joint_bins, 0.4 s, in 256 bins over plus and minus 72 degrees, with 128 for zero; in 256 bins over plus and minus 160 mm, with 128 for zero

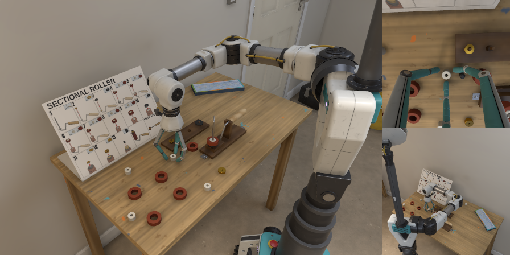R joints 88 31 -92 90 -97 85 27, 544 -54 795, 0 0 -100, -84 -53 0, 40, tips 0 -26 200, 23 13 200, -22 13 200. Torso joints 285. Base. Camera 240 731 1555, 23 -77 -59, -96 -29 1

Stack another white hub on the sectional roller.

128 128 128 128 128 128 128 25 128 139 128 119 123 128 137 123 129 128 128 128 128
